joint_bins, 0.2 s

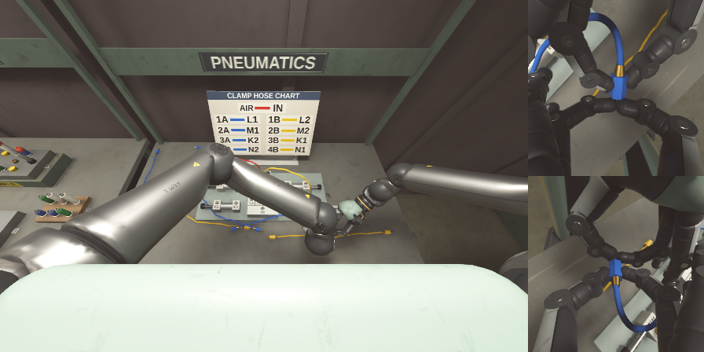R joints 71 66 -112 101 -50 34 63, 314 -243 147, -37 66 -66, 59 71 38, 8, tips 0 -14 144, 23 88 140, 0 11 145, -23 89 140. L joints 67 -16 -113 96 -61 -45 -127, 298 -222 128, 28 -32 -91, -78 -63 -2, 0, tips 0 9 128, 23 -78 145, 0 -6 130, -23 -78 145. Torso joints 925. Base. Head 0 57. Camera 124 -4 818, 54 0 -84, 0 -100 0

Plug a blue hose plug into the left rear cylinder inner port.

128 128 128 128 128 128 128 0 128 128 128 128 125 129 128 128 128 128 128 128 128 128 128 128 128 128 128 0 128 134 134 128 128 128 128 119 138 128 128 128 128 128 128 128 128 128
